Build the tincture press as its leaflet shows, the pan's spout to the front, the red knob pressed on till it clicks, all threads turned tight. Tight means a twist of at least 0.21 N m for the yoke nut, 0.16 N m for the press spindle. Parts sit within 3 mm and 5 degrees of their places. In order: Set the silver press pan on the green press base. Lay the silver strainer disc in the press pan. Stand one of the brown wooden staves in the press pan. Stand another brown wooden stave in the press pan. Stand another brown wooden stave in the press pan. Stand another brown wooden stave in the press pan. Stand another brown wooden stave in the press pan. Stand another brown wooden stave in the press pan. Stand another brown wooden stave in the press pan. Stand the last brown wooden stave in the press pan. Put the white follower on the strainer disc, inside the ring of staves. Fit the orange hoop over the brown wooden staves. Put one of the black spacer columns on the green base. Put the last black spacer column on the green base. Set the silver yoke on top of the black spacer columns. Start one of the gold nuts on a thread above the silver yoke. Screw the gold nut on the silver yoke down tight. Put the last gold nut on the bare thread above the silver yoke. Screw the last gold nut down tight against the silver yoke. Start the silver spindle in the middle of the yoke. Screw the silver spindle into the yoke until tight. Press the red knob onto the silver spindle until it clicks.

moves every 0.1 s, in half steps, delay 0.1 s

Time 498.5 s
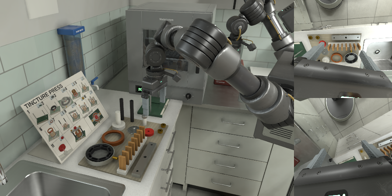C527 R595608510500600500444500417110e633530563 L508622456500600500444500417110e535544400

hold
R500496500 L500496500
R500486500e500486500 L500486500e500486500
R500472500e500472500 L500472500e500472500
R502458499e500458500 L500456500e500458500
R502448499e504452499 L502446499e503452501
R502446499e504450499 L502444499e503450501
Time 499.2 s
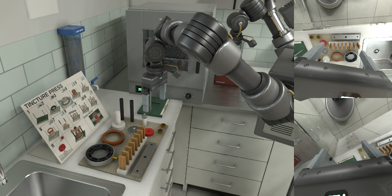C527 R595603510500600500444500417110e633525563 L508617456500600500444500417110e535539400

R500448500e504452499 L502448499e503452501
R500454500e500456500 L500456500e500456500
R498456501e500456500 L500458500e500456500
R500458500e498456501 L500458500e498456501
R500454500e500454500 L501454502e500454500
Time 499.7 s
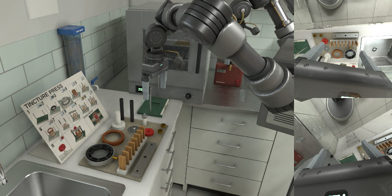C527 R595591510500600500444500417110e633513563 L508605456500600500444500417110e535527400

R502454499e500454500 L501454502e500454500
R503454501e500454500 L500454500e500454500
R501454502e500454500 L500454500e500454500
R500454500e500454500 L500454500e500454500
R500460500e498458501 L500460500e498458501
